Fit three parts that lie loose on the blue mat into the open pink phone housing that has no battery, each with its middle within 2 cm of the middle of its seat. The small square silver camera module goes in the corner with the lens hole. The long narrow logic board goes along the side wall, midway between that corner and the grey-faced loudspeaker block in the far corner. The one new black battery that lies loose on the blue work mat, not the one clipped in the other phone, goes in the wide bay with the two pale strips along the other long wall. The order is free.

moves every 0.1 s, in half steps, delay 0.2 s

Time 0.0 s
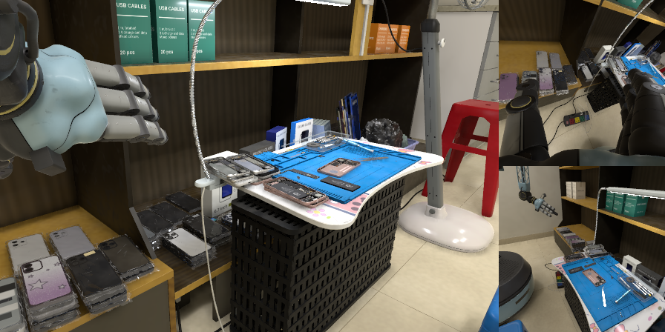C520 R445530356487549586590470531153t500408676i530590678m500590678r470590678e455380300

hold
Ri500503499r500503499
Ri500513494r500513494
Ri500520490r500520490
Ri500528482r500528482
Ri500522485r500522485
Ri500515489r500515489
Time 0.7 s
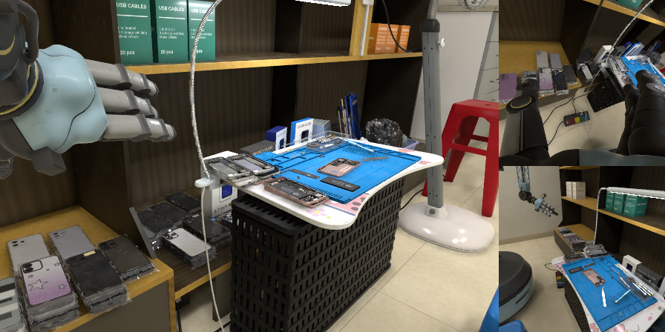C520 R445530356487549586590470531153t500408676i530609669m500590678r470609669e455380300

R500500500i500507494r500507494
hold
hold
R515502516498500499500t500504500m500497500
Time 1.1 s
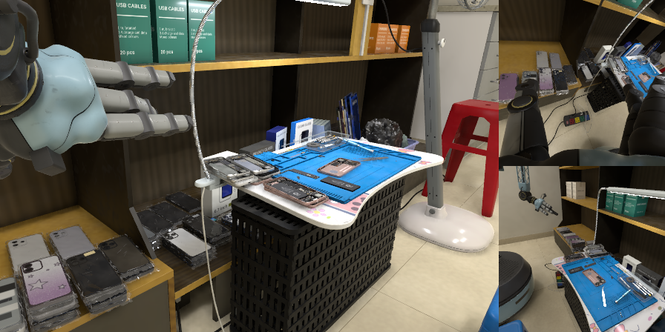C520 R445530356487549586590470531153t500407676i530622660m500590678r470622660e455380300

R538504543494498498500t500507500m500493500
R557506571488494498500t500510500m500490500
R567508586477492498500t500511500m500490500
R570510584471492498500t500510499m500490499e526458605
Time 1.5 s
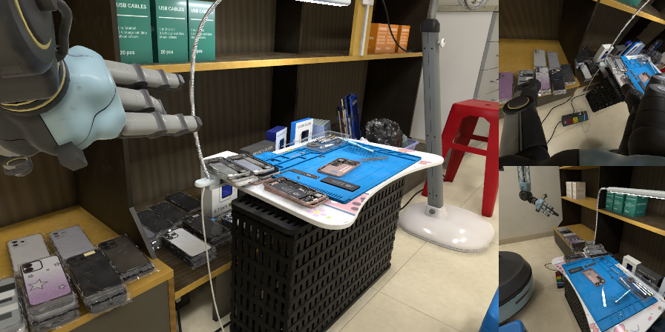C520 R453531366485554583589471535142t500416676i530620661m500581679r470620661e456379306

R567508581468492499500t500508499m500490499e531456603
R561506573468492499500t500506499m500489499e539456605
R556506569468492499500t500506500m500489500e550456622
R551506565470492500500t500507500m500489500e560460630
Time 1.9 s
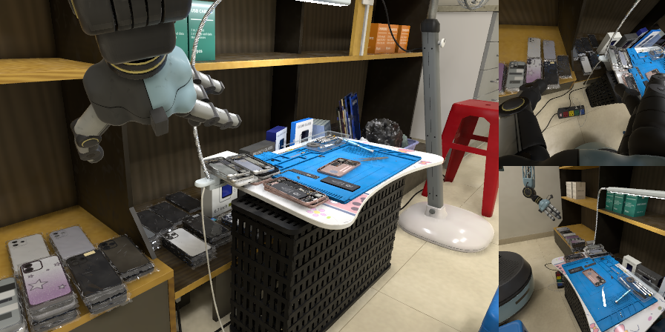C520 R464533380482568571587477544122t500425676i530620661m500570678r470620661e462371327

R549506560470494500500t500508500m500489500
R547506557473494499500t500508500m500489500
R549508560473492499500t500509500m500489500
R546508561475492499500t500509500m500488498
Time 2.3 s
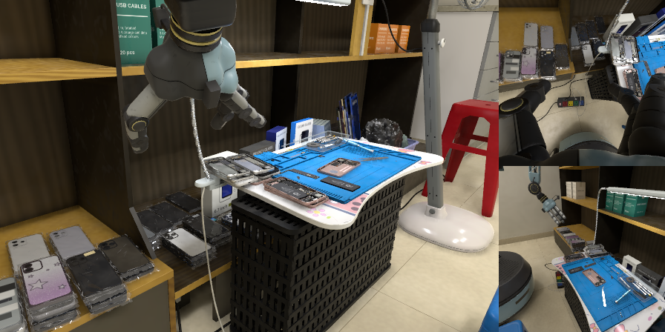C520 R476535393480582553584487552099t500433676i530620661m500555678r470620661e474364352

R549510564475494499500t500509500m500488493
R550510567477494498500t500509500m500488488e597484603
R555512573480492497500t500509500m500489485e600488595
R563514580482492496500t500509500m500490489e603498592
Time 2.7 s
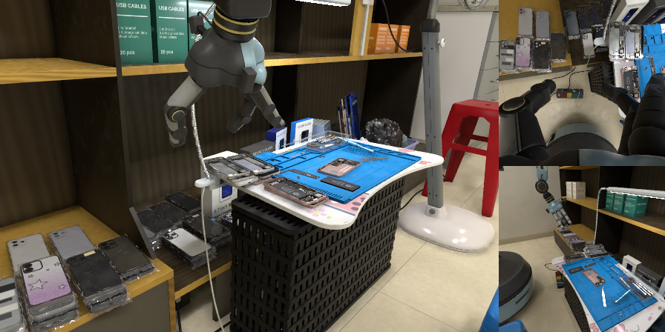C520 R486538406479590538581495558073t500443676i530620661m500539669r470620661e493360375

R571518587487494495500t500510496m500490494
R572520590494494494500t500511491m500490498
R573522588501494492500t500511486m500490499
R571524587505494491500t500511485m500495500
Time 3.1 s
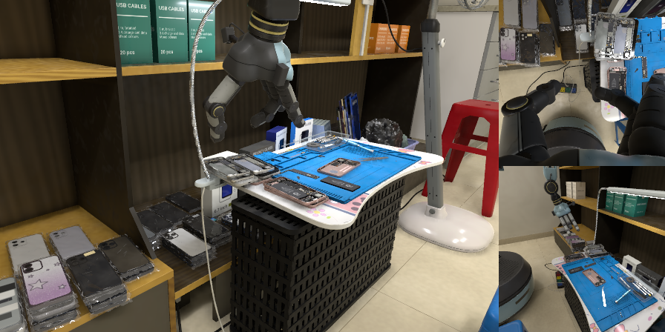C520 R499541422481593531579496561052t500454673i530620661m500528660r470620661e512361392

R571526587507494492500t500510489m500495500
R571532585507494492500t500509494e536538536
R571534585507496492500t500507499e537542534
R568538582503494491500t500506501e540544536
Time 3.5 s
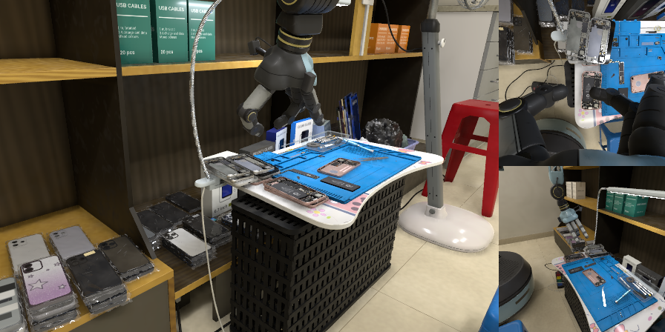C520 R513547440485593534575489565032t500467657i530620661m500521660r470620661e521367400

R565540581495494490500t500505501e552544538
R557542573484494486500t500506500e574542543
R549546566473494482500t500505500
R539546557466492483500t500501500
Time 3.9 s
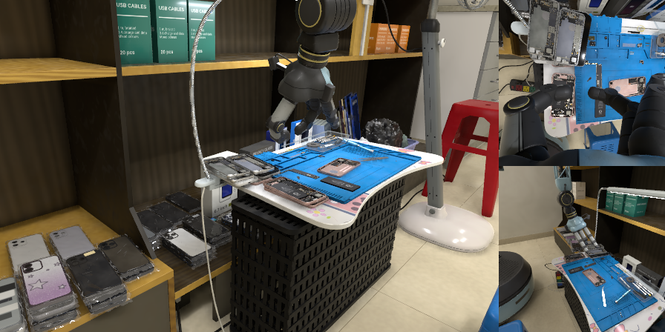C520 R527555456491595530571485568024t500473658i530620661m500520660r470620661e533377409

R532550548461494484500t500502499i500503497m500495498r500503497
R528550540465496485500t500501500i500504496m500499500r500504496
R517550525476498491500t500502499m500498499e530578517
R509546512487498495500t500502500m500502501
